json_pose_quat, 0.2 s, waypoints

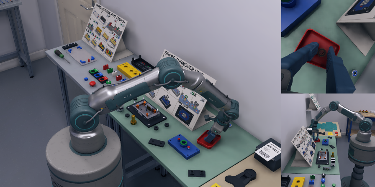R 570 -319 886, 7 42 -91, 95 24 18, 29. Base. Camera -745 -1081 2218, 59 56 -58, 68 -74 -2
{"arm": {"position": [0.570, -0.319, 0.886], "rotation": [0.101, -0.587, -0.780, -0.192], "gripper": 0.029}, "base": [0.000, 0.000, 0.000]}

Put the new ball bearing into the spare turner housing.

{"arm": {"position": [0.574, -0.318, 0.919], "rotation": [0.088, -0.640, -0.737, -0.198]}}
